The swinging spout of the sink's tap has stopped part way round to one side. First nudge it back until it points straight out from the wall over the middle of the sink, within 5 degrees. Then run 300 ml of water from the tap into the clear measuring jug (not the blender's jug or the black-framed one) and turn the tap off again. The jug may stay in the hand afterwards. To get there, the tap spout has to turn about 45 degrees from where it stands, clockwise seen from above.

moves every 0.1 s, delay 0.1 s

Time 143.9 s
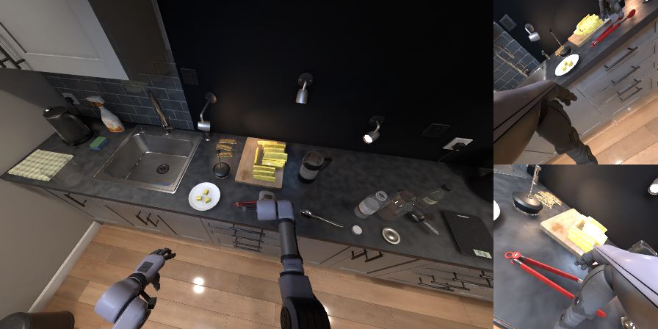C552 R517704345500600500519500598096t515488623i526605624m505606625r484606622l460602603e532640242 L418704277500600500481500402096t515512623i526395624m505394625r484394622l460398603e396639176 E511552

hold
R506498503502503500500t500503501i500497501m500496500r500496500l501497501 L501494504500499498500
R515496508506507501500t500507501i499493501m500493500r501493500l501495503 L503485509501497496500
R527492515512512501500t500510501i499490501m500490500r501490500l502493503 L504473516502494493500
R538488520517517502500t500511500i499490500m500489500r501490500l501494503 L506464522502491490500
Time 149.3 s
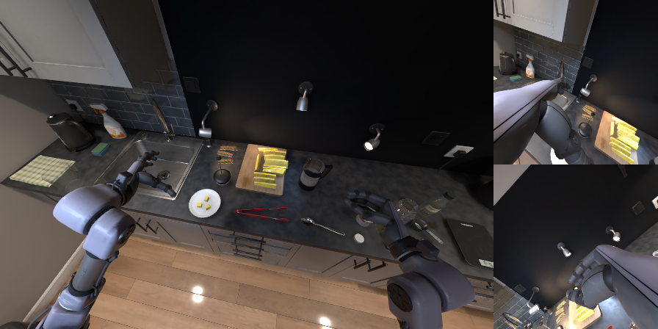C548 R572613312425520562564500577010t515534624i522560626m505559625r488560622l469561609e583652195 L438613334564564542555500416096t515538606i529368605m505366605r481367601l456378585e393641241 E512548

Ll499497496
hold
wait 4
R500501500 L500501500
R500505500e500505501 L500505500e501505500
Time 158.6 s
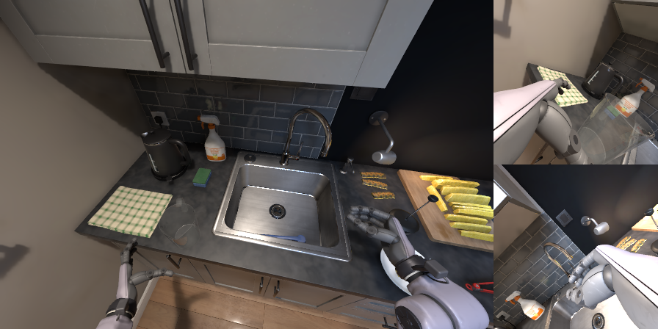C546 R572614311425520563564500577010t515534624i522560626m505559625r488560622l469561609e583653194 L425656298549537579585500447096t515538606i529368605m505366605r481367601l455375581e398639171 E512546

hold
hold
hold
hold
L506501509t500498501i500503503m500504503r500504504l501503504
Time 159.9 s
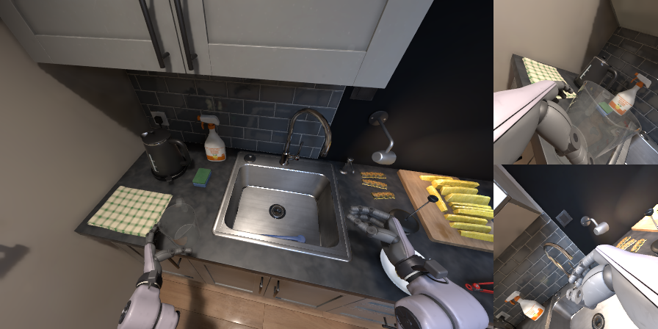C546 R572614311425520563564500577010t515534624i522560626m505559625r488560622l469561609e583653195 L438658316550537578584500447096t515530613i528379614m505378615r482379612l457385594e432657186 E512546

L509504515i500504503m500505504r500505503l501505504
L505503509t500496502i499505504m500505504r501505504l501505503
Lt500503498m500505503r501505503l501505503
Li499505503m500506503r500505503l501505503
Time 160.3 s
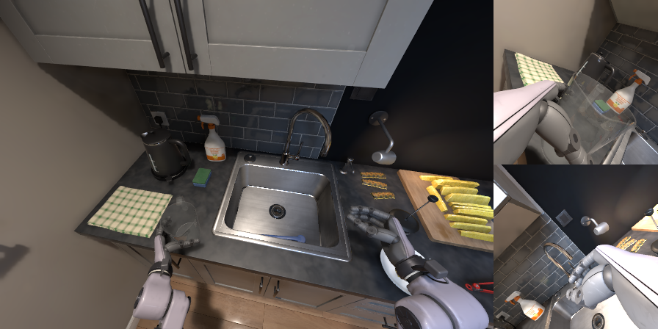C546 R572614311425520563564500577010t515534624i522560626m505559625r488560622l469561609e583653194 L441659321550537579585500447096t515524617i527384618m505384620r483384616l459392599e436658190 E512546

Li500500499m500506503r501506503l501504503
Lm500505503l501503503
Lm500505503r500504503l501503503
Lm500505502r500504502l501504502
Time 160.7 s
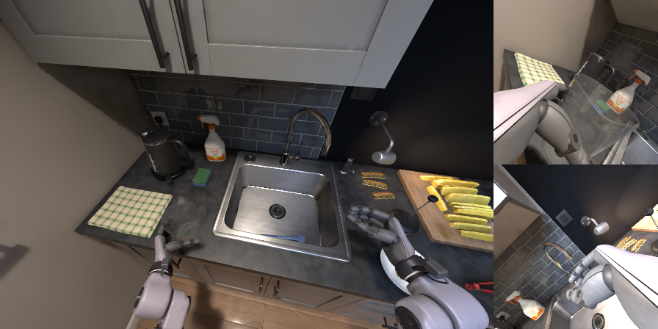C546 R572614311425520563564500577010t515534624i522560626m505559625r488560622l469561609e583653194 L441659321549537578585500447096t515530614i527385618m505390624r484391620l460396602e436658190 E512546

Lt500494504i500502501m500502500r500501501l500501500
Lt500482509i500509504m500505500
Lt499470511i499516505m500509500
Lt499471509i499516504m500512501
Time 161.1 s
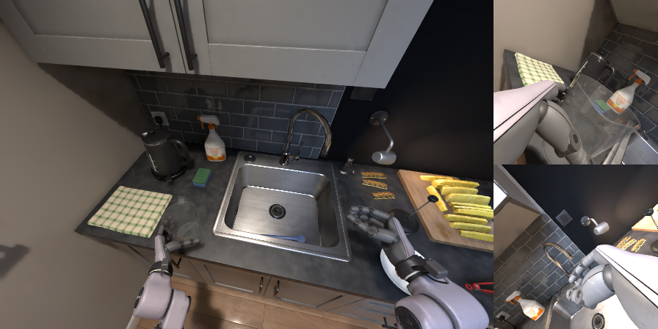C546 R572614311425520563564500577010t515534624i522560626m505559625r488560622l469561609e583653194 L441659321549537579585500447096t515521619i527389620m505392624r484392621l461401605e436658190 E512546

Lt500476506i499518505m500523501r500501500l499497498
Lt501471503i498523507r500504500l500499500
Li498524507r501508500l500502501
Li498523506
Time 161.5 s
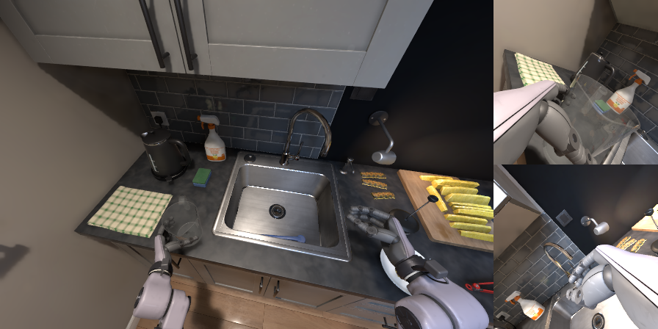C546 R572614311425520563564500577010t515534624i522560626m505559625r488560622l469561609e583653194 L441659321549537579585500447096t514512622i526392622m505395625r484395621l461400604e436658190 E512546

Li498523505
Li498524505m500522500r500506501
hold
hold
L500489500
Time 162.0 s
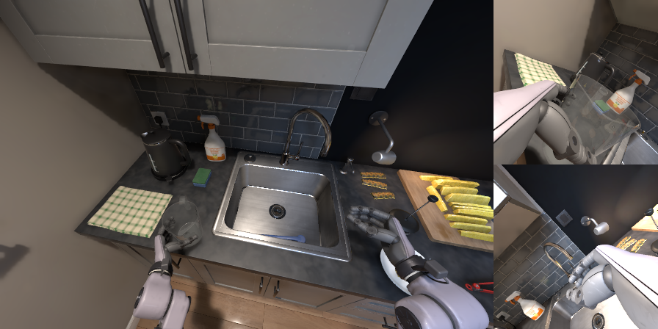C546 R572614311425520563564500577010t515534624i522560626m505559625r488560622l469561609e583653194 L441659321549537579585500447096t515510623i526391622m505394625r484398621l461402605e436658190 E512546

L501478500t499477502i498525506m500524501r500506502
L503471502500503500500
L506474503500507500500
L510482505500512500500t499478502i498526506m500524500r500505501
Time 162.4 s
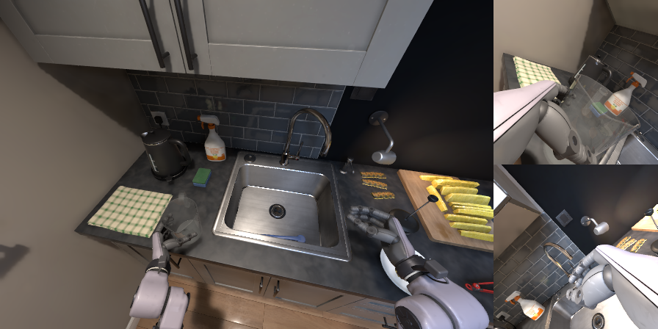C546 R573614311425520563564500577010t515534624i522560626m505559625r488560622l469561609e583653194 L442651321552538577583500444096t515509623i526390622m505394626r484398622l461402605e438659193 E512546

L513493506500516500500
L516498507501519500500
L517499508501520500500
L517499508500520500500
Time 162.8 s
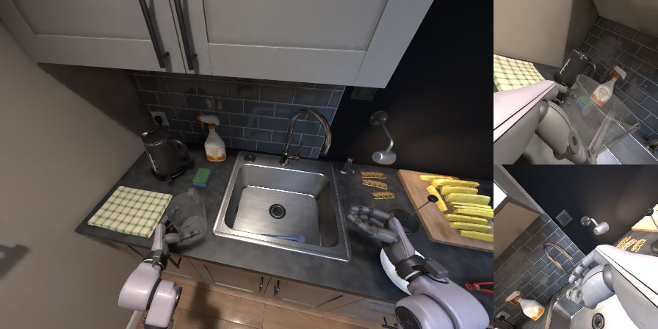C546 R572614311425520563564500577010t515534624i522560626m505559625r488560622l469561609e583653194 L448648323568537563568500426096t514509623i526390622m505394626r484398622l461402605e428659199 E512546

L517500508500520500500i498526506m500525500r500506502
L516499508500520500500
L516500508500520500500
L517499508500520500500
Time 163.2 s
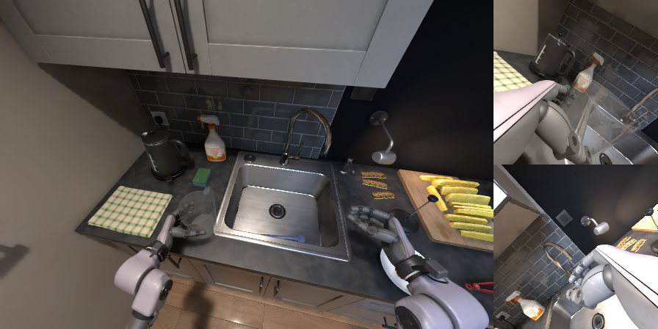C546 R572614311425520563564500577010t515534624i522560626m505559625r488560622l469561609e583653195 L456648325583537541544500410096t514510623i526390622m505394626r484398622l461402605e414657208 E512546

L517500509500520500500
L518500509500519500500
L517500509500519500500
L517500508500519500500
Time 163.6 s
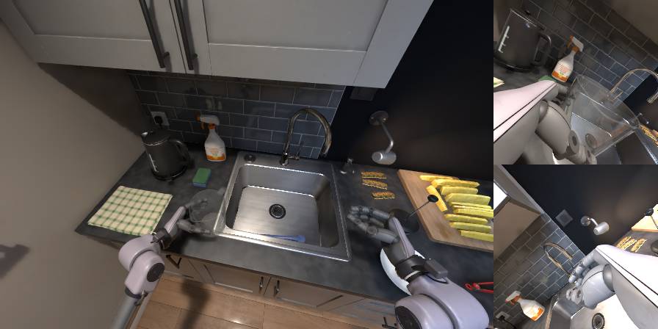C546 R572614311425520563564500577010t515534624i522560626m505559625r488560622l469561609e583653194 L464648328591537517518500402096t514510623i526390622m505394626r484398622l461402605e408655220 E512546

L515499508500517500500
L512499507500513500500
L508500505500509500500
L503500502
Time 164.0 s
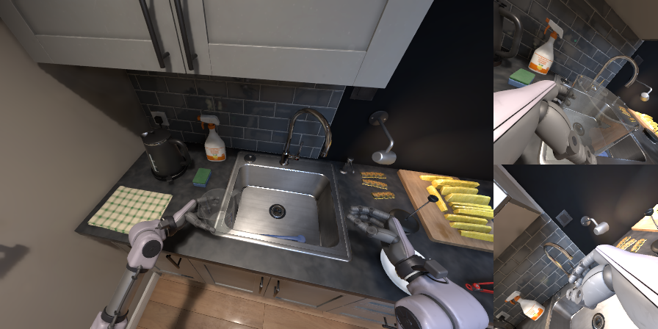C546 R572614311425520563564500577010t515534624i522560626m505559625r488560622l469561609e583653194 L471648330593537496495501400096t514510623i526390622m505394626r484398622l461402605e407653230 E512546

Lt501478501i499526505r500505501
Li499526505r500505501
Li499525505r500505501
L500500501500501500500t500478501i499525505r500505501 B501500500
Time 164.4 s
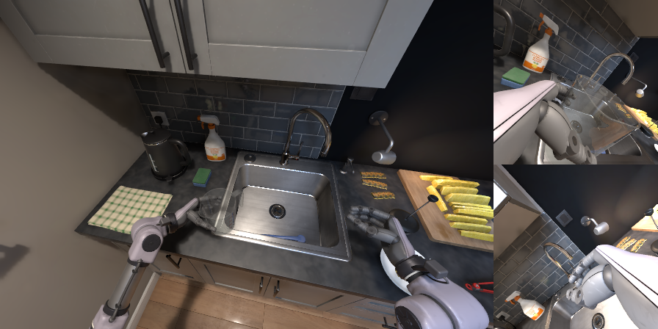C546 R572614311425520563564500577010t515534624i522560626m505559625r488560622l469561609e583653194 L471648330593537494493501400096t515509623i526391622m505394626r484398622l461402605e407653230 E512546

Li499525506m500526500r500505501 B507497501
L500499501i499525506r500505501 B520492501
Lt499478501i499525506r500505501 B534487502
Li499526506r500505501 B546482503
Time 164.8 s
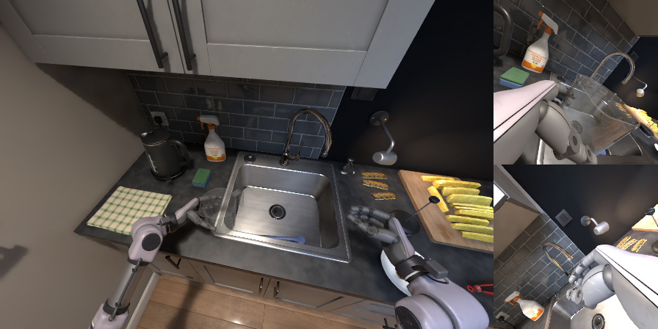C546 R572615311425520563564500577010t515534624i522560626m505559625r488560622l469561609e584653197 L471648330592537493492500400096t516509623i526390622m505394626r484397622l461402605e408653233 E512546

Li499526506r500505501 B554479504
Li499526506r500506501 B557477504
Li499526506r500506501 B557478504
Li499526506r500506501 B551480504
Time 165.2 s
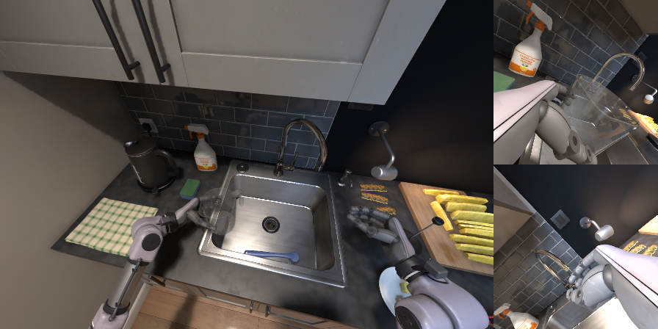C546 R573614311425520563564500577010t515534624i522560626m505559625r488560622l469561609e584653197 L471648330593537493492501400096t516509623i526390622m505394626r484398622l461402605e409653233 E512546

Li499526506r500506501 B542483503
Lt498478501i499526506m500525500r500506501 B530488502
Li499526506r500506501 B515494501
Li499526506r500506501
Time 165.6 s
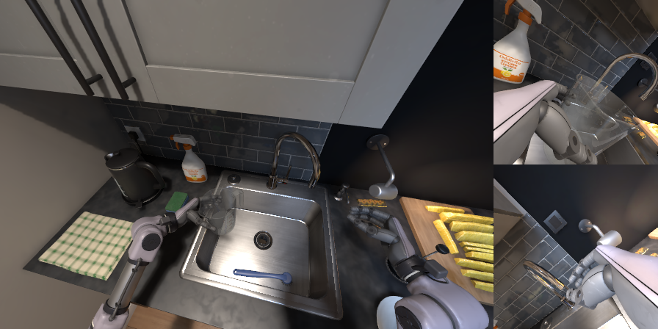C546 R573614311425520563564500577010t515534624i522560626m505559625r488560622l469561609e583653195 L471648330593537493492501400096t515509623i526390622m505394626r484397622l461402605e407653231 E512546

Li499526506r500506502
Li499526506r500506502
Li499526506r500506502
Li499526506r500505501
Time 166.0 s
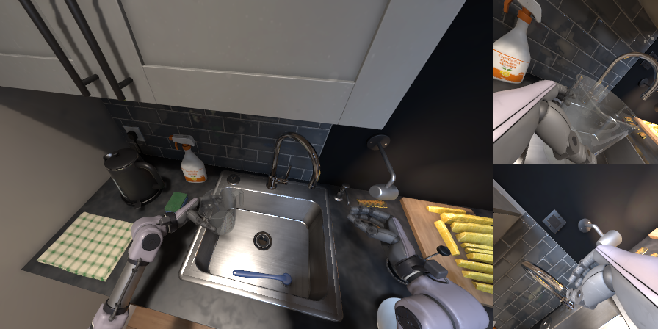C546 R572614311425520563564500577010t515534624i522560626m505559625r488560622l469561609e583653194 L471648330592537493492500400096t515509623i526390622m505394626r484397623l461402605e407653231 E512546

Li499526506r500505501
Li499527506r500505501
Li499527506r500505501
Li499527506r500505501
Li499527506r500505501
R500500503 Li499527506r500505501
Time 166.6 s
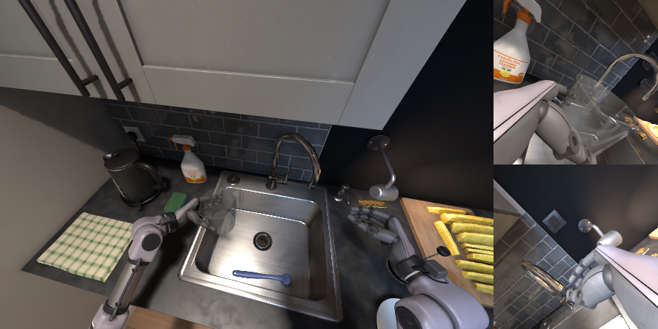C546 R572614311425520563564500577010t515534624i522560626m505559625r488560622l469561609e583653194 L471648330592537493492501400096t515509623i526390622m505393626r484397622l461402605e407653231 E512546

R499501512 Li499527506r500505501
R497503524500499500500 Li499527506r500505501
R496504535 Li499527506r500505501
R495504541500499500500 Li499527506r499505501
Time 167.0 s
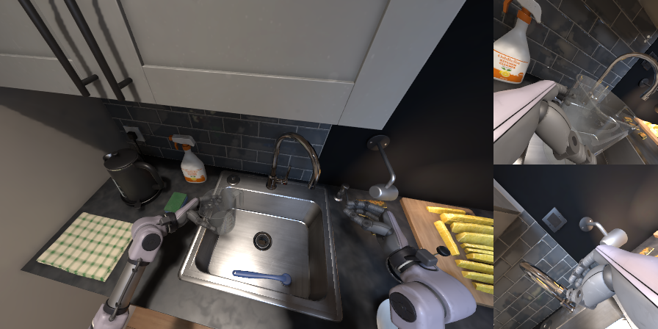C546 R572615320424520562563500577010t515534624i522560626m505559625r488560622l469561609e576654205 L471648330592537493492501400096t515509623i526390622m505393626r484397622l461402605e407653231 E512546

R495505544500499500500 Li499527506r499505501
R495505545500499500500 Li499527506r499505501
R495505545500499500500 Li499527506r499505501
R494505544500499500500 Li499527506r499505501
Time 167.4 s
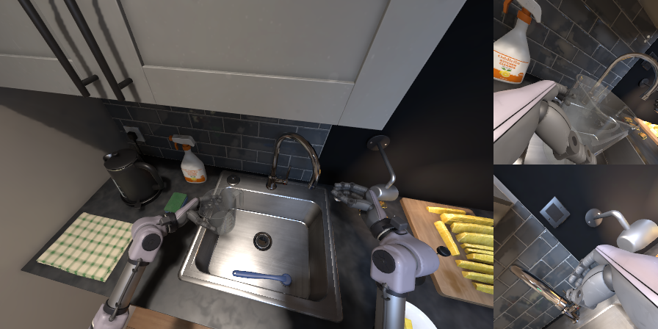C546 R569617338423520560562500579010t515534624i522560626m505559625r488560622l469561609e567651223 L471648330593537493492501400096t515509623i526390622m505393626r484397622l461402605e407653231 E512546

R493505541500499500500 Lt500478501i499528506r499505501
R490504533 Li499528506r499505501
R485503515499500499500 Li499528506r499505501
R480502498500499499500 Li499528506r499505501
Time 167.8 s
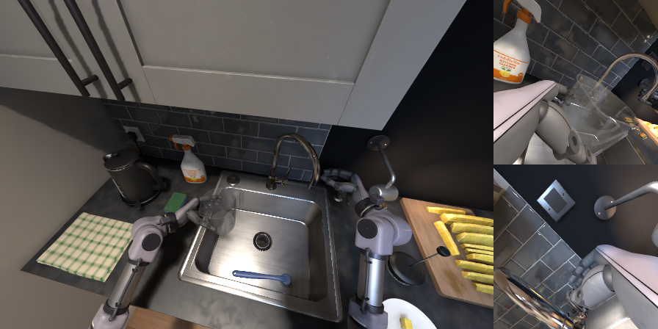C546 R565619351422520559560500580010t515534624i522560626m505559625r488560622l469561609e561647234 L471648330593537493492501400096t515509623i526390622m505393626r484397622l461402605e407653231 E512546

R477501488500497500500 Li499528506r499505501
R476501486500495500500 Li499528506r499505501
R477499488500494500500t500499500 Li499528506r499505501
R477500489500493500500 Li499528506r499505501
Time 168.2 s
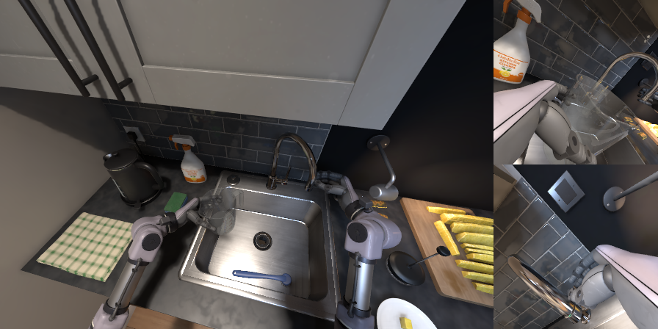C546 R555619346419520554555500583009t515535624i522560626m505559625r488560622l469561609e554649231 L471648330592537493492501400096t515509623i526390622m505393626r484397622l461402605e407653231 E512546

R476499489500492500500 Li499528506r499505501
R476499490500492500500 Li499528506r499505501
R476499491500492500500t499497501 Li499528506r499505501
R475500492500491500500 Li499528506r499505501
